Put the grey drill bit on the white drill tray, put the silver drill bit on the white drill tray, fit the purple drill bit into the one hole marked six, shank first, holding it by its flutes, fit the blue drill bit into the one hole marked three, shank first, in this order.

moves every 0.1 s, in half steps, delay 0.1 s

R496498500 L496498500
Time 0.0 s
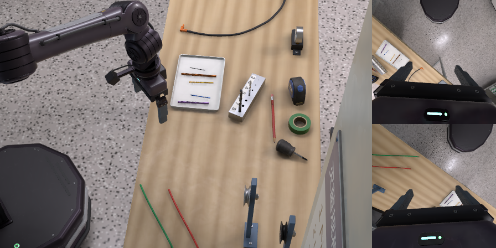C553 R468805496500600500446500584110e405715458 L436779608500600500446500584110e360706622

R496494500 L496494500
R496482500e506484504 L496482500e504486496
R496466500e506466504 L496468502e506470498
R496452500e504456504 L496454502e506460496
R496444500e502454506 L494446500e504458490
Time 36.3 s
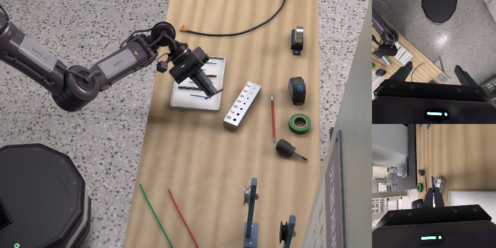C553 R510835528565554447435576498005e424781492 L436754608500600500446500584110e360681622

R510488498474472498500
R510488498474472498500
R510490498472474500500
R510490498474474500500
R510490500474474498500
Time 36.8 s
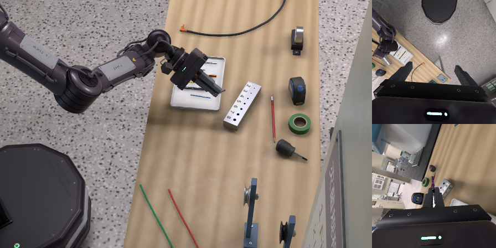C553 R514833528579540453441571462005e426776486 L436754608500600500446500584110e360681622

R510490500474474498500
R510492500474474500500
R508492498474474500500
R508494500474474500500
R510494502474472498500
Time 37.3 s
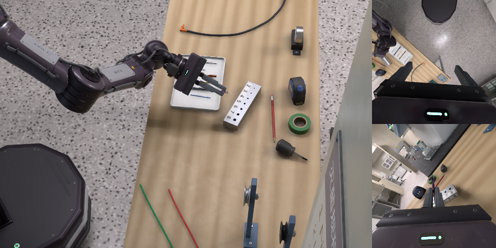C553 R518831527589530466455557432005e429770482 L437754608500600500446500584110e360681622

R508496500474472498500
R508494500474474500500
R508494500474474500500
R508496502474474498500
R508498502472474498500
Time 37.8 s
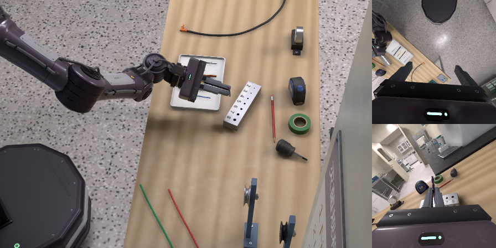C553 R521830527595523481473539412005e430766479 L437754608500600500446500584110e360681622

R508498502474474500500
R506502502474474500500
R504508504474472500500
R504514506474474500500
R502516504478478500500
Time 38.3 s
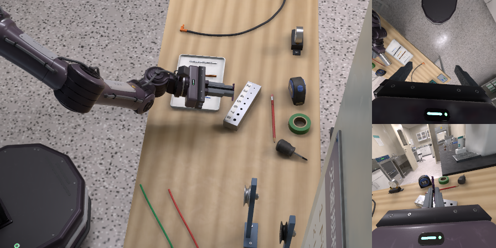C553 R524832528598521503500512401005e430762476 L436754608500600500446500584110e360681622

R500512504484482500500
R500508502488488498500
hold
R496498502498498500500
hold
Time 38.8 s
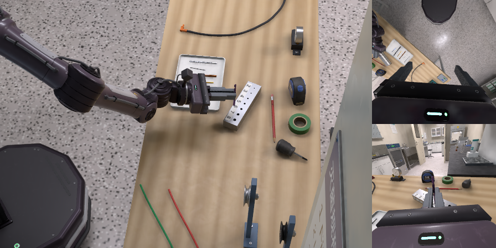C553 R524836529597521512512500401005e430762476 L437754608500600500446500584110e360681622

hold
hold
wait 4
R504498498
R514498496
R518500494
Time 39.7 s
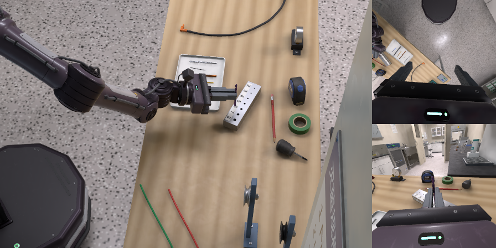C553 R526836528597521512512500401005e430762477 L436754608500600500446500584110e360681622

R518502494
R510504498
R502502500
hold
hold
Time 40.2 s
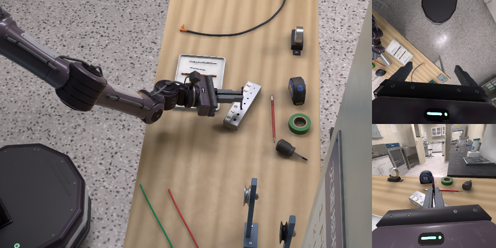C553 R530837527597521512512500401005e431763478 L437754608500600500446500584110e360681622

hold
R496498500
R496500500
R496504500
R498504500
R498504502
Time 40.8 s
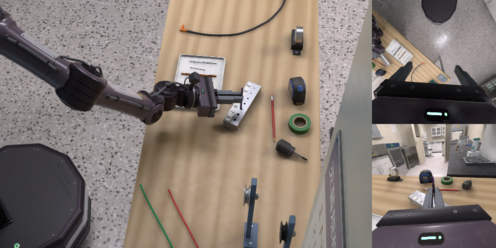C553 R529838527597521512512500401005e430764478 L437754608500600500446500584110e360681622

R496504502
R496504502
R496506500
R496510500
R496516500
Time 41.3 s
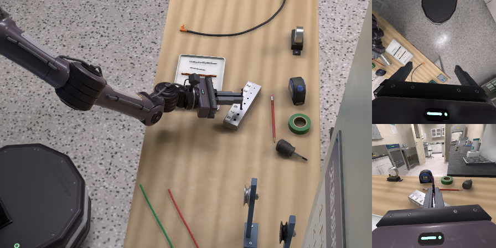C553 R529838527597520512512501401005e430765480 L436754608500600500446500584110e360681622

R496520502
R498500500498500502500
hold
hold
R494498500
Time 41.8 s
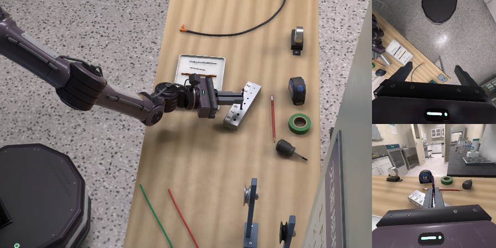C553 R530839527597520512512501401005e430765480 L437755608500600500446500584110e360681622

hold
hold
R496496502
R496494502
R496490500500500498500
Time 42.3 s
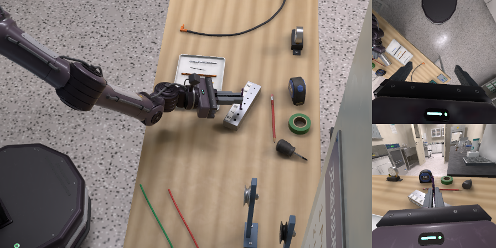C553 R529839527597520512512500401005e430765479 L437754608500600500446500584110e360681622

R498488500
hold
hold
hold
R496498500
R496500500500500498500
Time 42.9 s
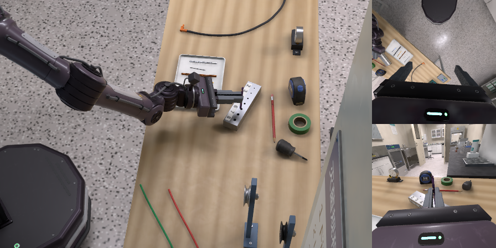C553 R529838527597519512512500401005e430765479 L436754608500600500446500584110e360681622

R496502500
R496502502
R496502502
R496504500
R498504500
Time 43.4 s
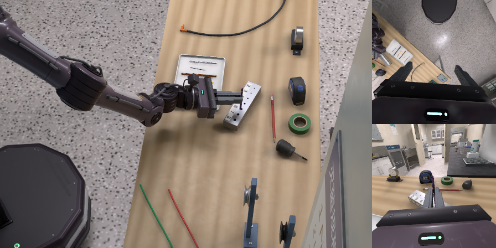C553 R529839527598518512512500401005e430766480 L436754608500600500446500584110e360681622

R498508500
R496512500
R496516500
R500500500500500500500
R498500500498498504500
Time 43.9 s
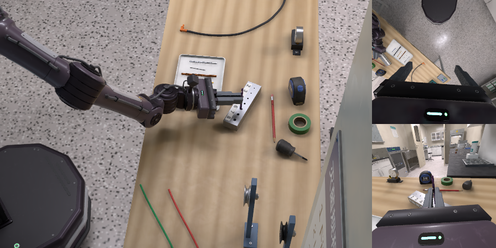C553 R529839527598517511512501401005e430767481 L436754608500600500446500584110e360681622

hold
R494500500500500500500
hold
hold
hold
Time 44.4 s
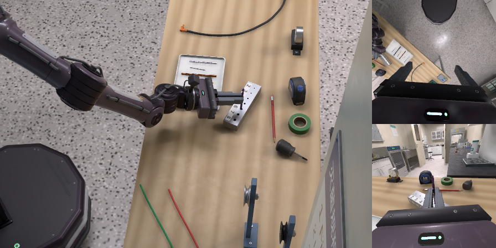C553 R530839527598518512512500401005e430766481 L436754608500600500446500584110e360681622

hold
R494502502
hold
R494502500
R496504500
R494502500
R494502502
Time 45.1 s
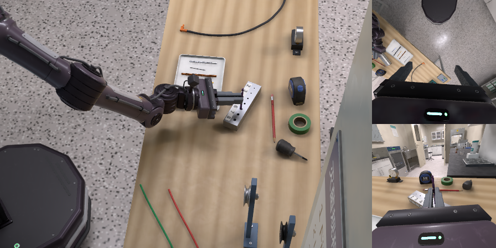C553 R530839527598517512512501401005e430767481 L436754608500600500446500584110e360681622

R496504504
R498504504
R500502502
R502502502
hold
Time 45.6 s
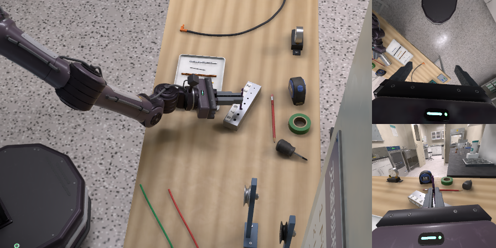C553 R530839527598518512512500401005e430767481 L436754608500600500446500584110e360681622

R500502500
R496502496
R494498500
hold
R496496502
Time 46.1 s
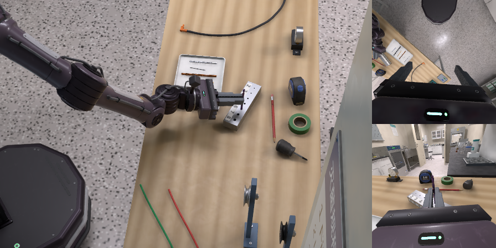C553 R530840527598518512512500401005e430767481 L437755608500600500446500584110e360681622

R496498502
R496502502
R496504502
R496502500500500502500
R496500500
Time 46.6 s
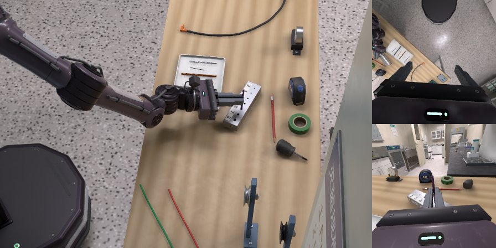C553 R530841527598518512512500401005e430768482 L437754608500600500446500584110e360681622

R496502500
hold
R496504500
hold
R498500500
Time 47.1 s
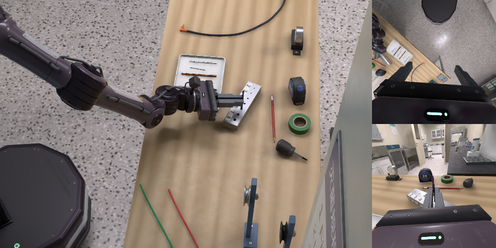C553 R530841527598519512512501401005e430768482 L436754608500600500446500584110e360681622

hold
R498502502
hold
R498502500
R498502500
hold
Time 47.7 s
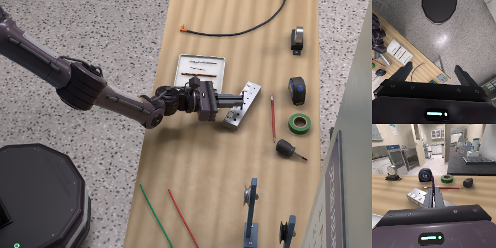C553 R530842527598518512512501401005e430769483 L436754608500600500446500584110e360681622

hold
hold
R498498500500500500500
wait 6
R498500500
R498504500
R498508500
R498510500
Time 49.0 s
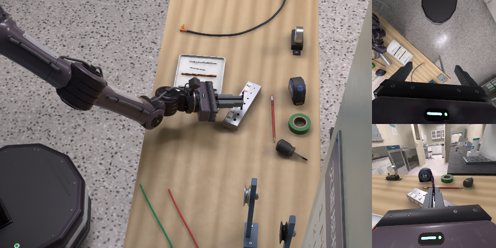C553 R530842527598518512512501401005e430769483 L436754608500600500446500584110e360681622

R498510500
hold
R498502500
hold
hold
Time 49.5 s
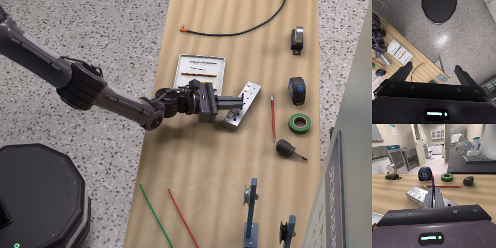C553 R530844527598518512512501401005e429770484 L436754608500600500446500584110e360681622

R498498500500500500500
hold
hold
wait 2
R496496500
hold
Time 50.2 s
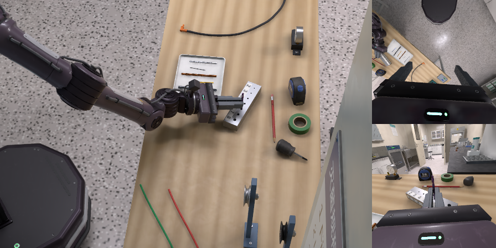C553 R530844527598518512512501401005e429770484 L436754608500600500446500584110e360681622

hold
hold
R496496500500500500511
hold
hold
hold
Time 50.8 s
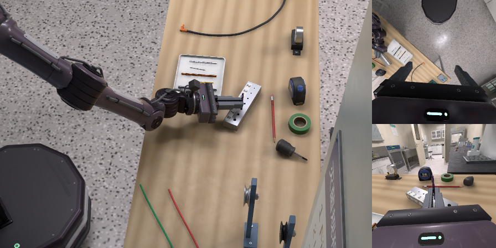C553 R530844527598518512512501401015e429770484 L437754608500600500446500584110e360681622

R498498502
hold
hold
R496496500
R496496500
R496496500
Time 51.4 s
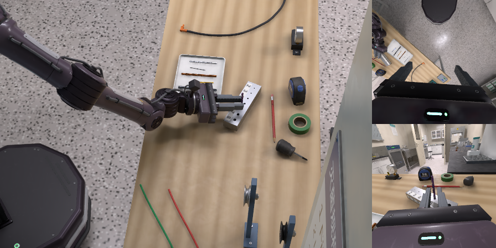C553 R530844527598518512512501401016e429770484 L437754608500600500446500584110e360681622

R490494500
R480488500
R468476496502502500500
R460468494506506500500
R464472498512512498500
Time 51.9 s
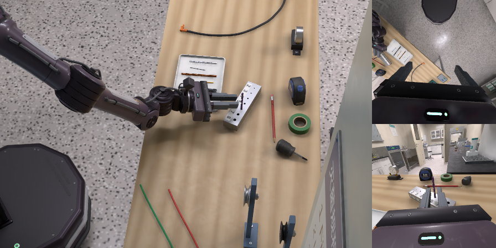C553 R525841527598518511511502401016e429768480 L437754608500600500446500584110e360681622

R472478500518520498500
R482486504522524498500
R488490504524526498500
R490492504526526498500
R488492504526528498500
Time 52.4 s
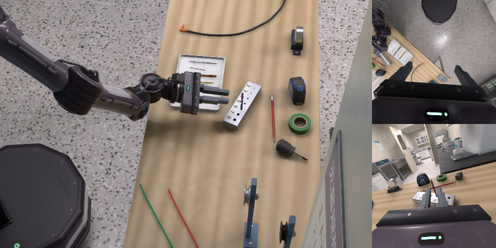C553 R520836527598517492488524404016e428770481 L437754608500600500446500584110e360681622

R488490502526528498500
R488492502526526498500
R488492502526528498500
R486494504526528498500
R486494504526528498500
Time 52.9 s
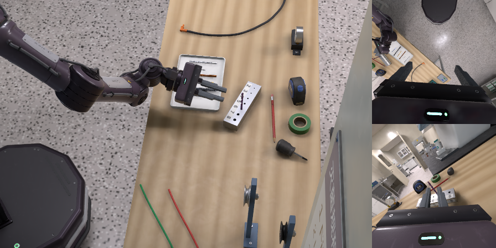C553 R517835528594520471465548420016e428774487 L436754608500600500446500584110e360681622

R488494504526528498500
R488496504526526498500
R486498504526526498497
R484498504524528498497
R484498504524528498500
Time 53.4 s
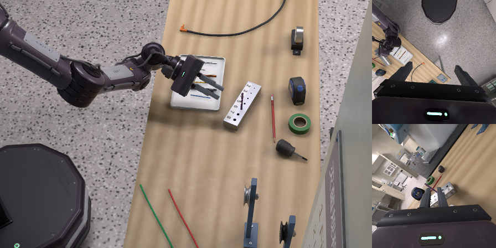C553 R514835529584528453448566446016e427778494 L436754608500600500446500584110e360681622

R486498506526526498500
R486498506526526500500
R484498506526528500500
R484498506526528498500
R484498506526526498500
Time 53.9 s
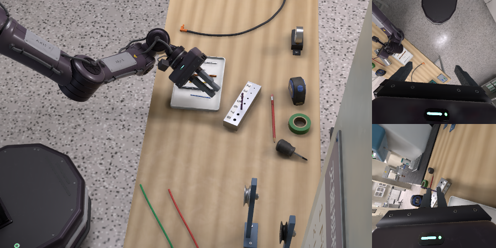C553 R511835530571540443439575476013e426781499 L436754608500600500446500584110e360681622

R484500508526526498500
R484502508526528498500
R484502508526528498500
R486502508526526498500
R486502508526526498500
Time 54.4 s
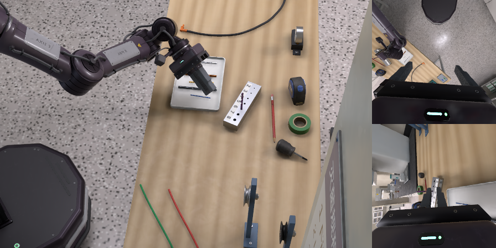C553 R508837532557554438439578512013e425783506 L436754608500600500446500584110e360681622

R484502508526528498500
R484502508524528498500
R484504510524526500500
R484504512526526500500
R484502510526526498500
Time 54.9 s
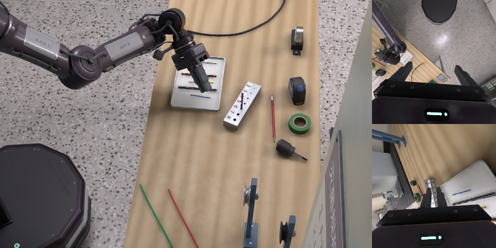C553 R504839535540571441448570549013e423785512 L437754608500600500446500584110e360681622

R484502510526526498500
R484504510526528498500
R484506512526528498500
R486506512526526498500
R486506512526526498500
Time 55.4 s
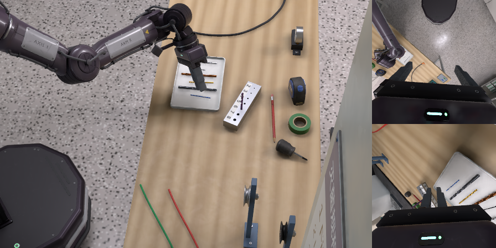C553 R501841538528583451464556575013e421786515 L436754608500600500446500584110e360681622

R486506512526528498500
R486506512526526498500
R486504512526526498500
R486504514526526498500
R486506514524528500500
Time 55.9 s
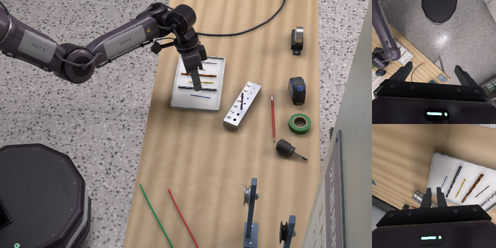C553 R498843541518594470489532594013e417789520 L436754608500600500446500584110e360681622

R488508514524528500500
R490512512526526498500
R492518508526526498500
R494520506524526498500
R496520506522522498500
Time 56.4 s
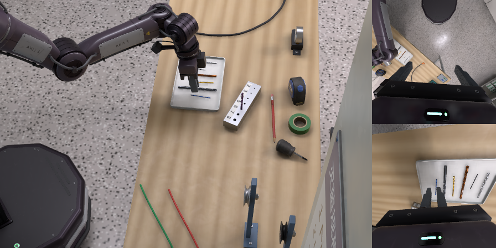C553 R497848544513598487512511599013e412792525 L436754608500600500446500584110e360681622

R496516504516516498500
R496510502510510498500
hold
hold
hold
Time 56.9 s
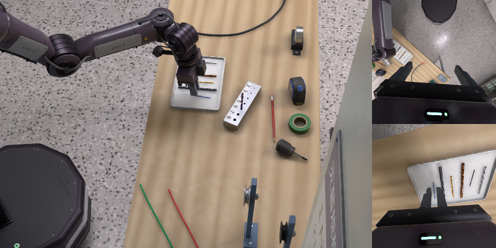C553 R496851545514599497523500597013e408793530 L436754608500600500446500584110e360681622

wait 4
R496502500
R496506500
R496510500
R496514500
R496514500
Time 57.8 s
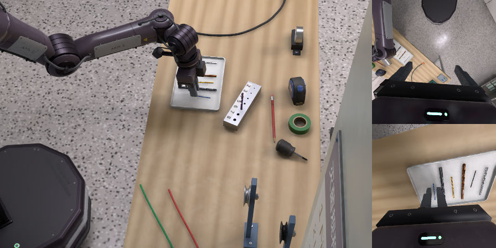C553 R496854545514599497523500597013e407793531 L436754608500600500446500584110e360681622

R496510500
R496506500
R496504500
hold
hold
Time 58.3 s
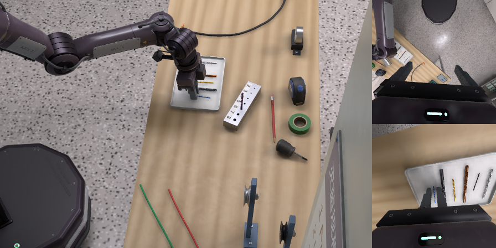C553 R496856545514599497523500597013e407793532 L436754608500600500446500584110e360681622

hold
R496500500500500502497
R496500500500500502496
hold
hold
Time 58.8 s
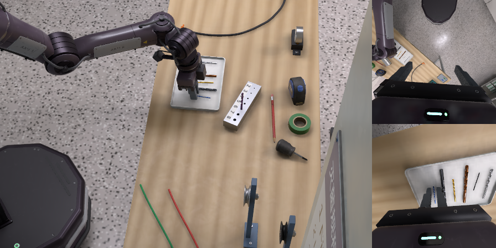C553 R496856545513599497523500597013e407793531 L436754608500600500446500584110e360681622

hold
R496500500500500500497
hold
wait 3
R496492500
R498484500498500500500
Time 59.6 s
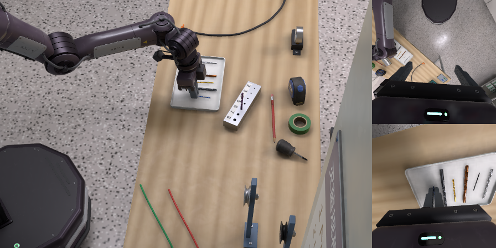C553 R496856545513599497523500597003e407793531 L436754608500600500446500584110e360681622

R500474500496496500500
R502468500492490502500
R506470498484484504500
R510478498478478506500
R512482496476476508500
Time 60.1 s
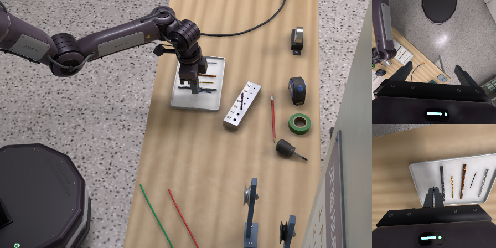C553 R498850545511599489514510599003e413790528 L436754608500600500446500584110e360681622

R512482496476474508500
R512482496476474506500
R512482496476474506500
R514480494474474506500
R512482496474474506500
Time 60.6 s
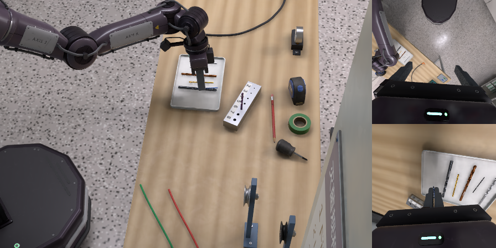C553 R502846544509595470490531595003e420784529 L437754608500600500446500584110e360681622

R512482498476474506500
R512482498476474506500
R514484496476474506500
R514484496476474506500
R512484498476474506500
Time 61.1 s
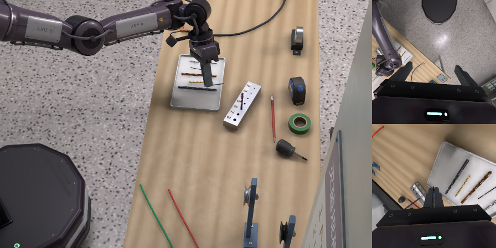C553 R508842543514585449463552577003e425775534 L437754608500600500446500584110e360681622

R512484498476474506500
R512484498474474506500
R514482498474474506500
R514482498476474506500e502488510
R512484496476474506500e504498498
